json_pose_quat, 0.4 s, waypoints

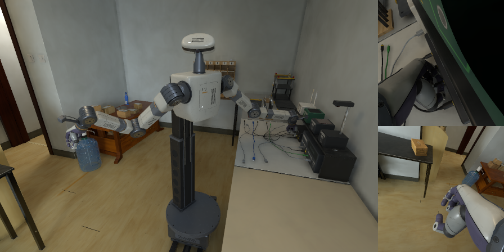R -192 -693 241, 5 -33 -94, -99 -13 0, 11, tips 17 28 106, 17 66 108, 7 43 74, -10 40 66, -21 39 59. L 408 796 16, 33 -3 -95, 47 -86 19, 0, tips 16 -38 106, 18 -58 108, 7 -45 62, -10 -43 56, -22 -42 51. Base. Camera 846 -832 719, -67 63 -39, 68 73 -1
{"right": {"position": [-0.192, -0.693, 0.241], "rotation": [0.110, 0.741, -0.650, 0.127], "gripper": 0.011, "thumb": [0.017, 0.028, 0.106], "index": [0.017, 0.066, 0.108], "middle": [0.007, 0.043, 0.074], "ring": [-0.010, 0.040, 0.066], "little": [-0.021, 0.039, 0.059]}, "left": {"position": [0.408, 0.796, 0.016], "rotation": [0.058, 0.953, 0.254, 0.155], "gripper": 0.000, "thumb": [0.016, -0.038, 0.106], "index": [0.018, -0.058, 0.108], "middle": [0.007, -0.045, 0.062], "ring": [-0.010, -0.043, 0.056], "little": [-0.022, -0.042, 0.051]}, "base": [0.000, 0.000, 0.000]}

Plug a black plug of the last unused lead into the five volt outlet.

{"right": {"position": [-0.191, -0.692, 0.243], "rotation": [0.111, 0.740, -0.651, 0.127], "gripper": 0.012, "index": [0.018, 0.066, 0.108], "middle": [0.007, 0.043, 0.073], "ring": [-0.010, 0.041, 0.066]}, "left": {"position": [0.416, 0.799, 0.018], "rotation": [0.056, 0.953, 0.252, 0.159], "thumb": [0.023, -0.066, 0.082], "index": [0.027, -0.027, 0.080], "middle": [0.007, -0.046, 0.062]}}
